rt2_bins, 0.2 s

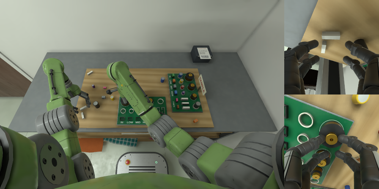R 463 88 61, 2 -6 -100, 93 36 -1, 24, tips 19 -20 146, 18 21 146, -18 14 145, -18 -14 145. L 407 350 57, -37 -24 -90, 54 -84 0, 52, tips 18 34 146, 18 -34 147, -18 -34 147, -18 34 147. Base. Head 0 60. Camera 100 2 740, 50 0 -87, 0 -100 0

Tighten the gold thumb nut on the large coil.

0 133 132 128 128 128 214 192 128 126 128 128 129 128 128 129 128 128 127 128 128 128 128 128 128 128 151 128 128 128 128 128 128 128 128 128 128 128 128 128 128 128 128 128
